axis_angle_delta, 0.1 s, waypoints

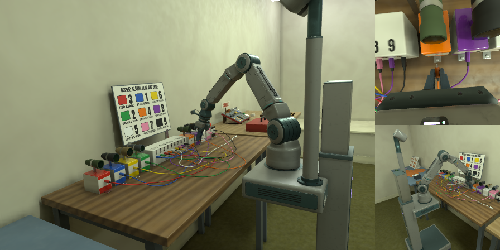R 609 -167 60, 33 2 -95, 5 -100 0, 11. Base. Camera -230 1176 440, 55 -81 -18, -83 -55 -5

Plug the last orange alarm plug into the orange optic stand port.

position: 1.1 0.1 -0.7; rotation: -0.47 -0.88 -0.11 0.2; gripper: 0.0
base: 0.0 0.0 0.1
